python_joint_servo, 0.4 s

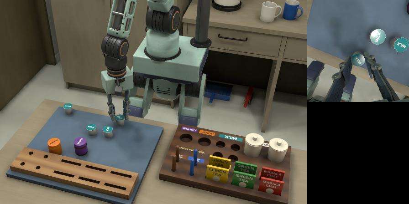R joints 9 17 -2 134 2 29 -52, 364 -64 59, 1 0 -100, 64 -77 0, 34. Torso joints 338. Base. Camera 1372 365 965, -76 -23 -61, -29 96 0
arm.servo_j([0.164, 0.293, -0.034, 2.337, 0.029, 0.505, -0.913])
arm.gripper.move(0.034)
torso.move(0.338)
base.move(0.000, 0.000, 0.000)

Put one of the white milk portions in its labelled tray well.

arm.servo_j([0.133, 0.236, -0.026, 2.332, 0.019, 0.567, -0.883])
arm.gripper.move(0.029)
